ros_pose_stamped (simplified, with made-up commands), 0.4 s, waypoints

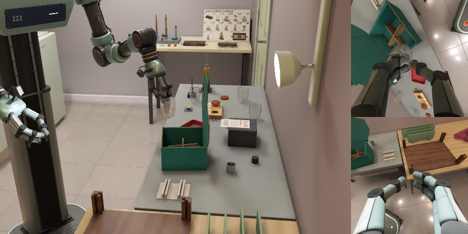R 498 -223 1042, 70 37 -61, 47 -88 0, 13, tips 0 -16 145, 12 15 146, -12 15 147. L 461 286 1001, 35 4 -93, -93 -4 -36, 2, tips 0 11 145, 12 -8 147, -12 -8 146. Base. Camera 1479 -648 1521, -65 64 -40, 70 71 -1
right_pose: {position: {x: 0.4979, y: -0.2232, z: 1.0416}, orientation: {x: -0.872, y: -0.216, z: -0.426, w: 0.108}}
right_gripper: {position: 0.0134}
right_thumb: {thumb_x: 0.0000, thumb_y: -0.0157, thumb_z: 0.1454}
right_index: {index_x: 0.0115, index_y: 0.0147, index_z: 0.1464}
right_middle: {middle_x: -0.0115, middle_y: 0.0148, middle_z: 0.1465}
left_pose: {position: {x: 0.4612, y: 0.2857, z: 1.0012}, orientation: {x: -0.712, y: 0.678, z: -0.116, w: 0.139}}
left_gripper: {position: 0.0019}
left_thumb: {thumb_x: 0.0000, thumb_y: 0.0106, thumb_z: 0.1449}
left_index: {index_x: 0.0115, index_y: -0.0083, index_z: 0.1467}
left_middle: {middle_x: -0.0115, middle_y: -0.0085, middle_z: 0.1465}
base: {forward: 0.0000, left: 0.0000, turn_left: 0.000}

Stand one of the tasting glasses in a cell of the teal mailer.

right_pose: {position: {x: 0.4982, y: -0.2215, z: 1.0419}, orientation: {x: -0.872, y: -0.216, z: -0.426, w: 0.107}}
right_thumb: {thumb_x: 0.0000, thumb_y: -0.0152, thumb_z: 0.1458}
right_index: {index_x: 0.0115, index_y: 0.0148, index_z: 0.1468}
right_middle: {middle_x: -0.0115, middle_y: 0.0147, middle_z: 0.1465}
left_pose: {position: {x: 0.4613, y: 0.2878, z: 1.0008}, orientation: {x: -0.712, y: 0.678, z: -0.117, w: 0.139}}
left_gripper: {position: 0.0000}
left_thumb: {thumb_x: 0.0000, thumb_y: -0.0043, thumb_z: 0.1382}
left_index: {index_x: 0.0115, index_y: 0.0039, index_z: 0.1414}
left_middle: {middle_x: -0.0115, middle_y: 0.0027, middle_z: 0.1413}
base: {forward: -0.0049, left: -0.0209, turn_left: -0.036}
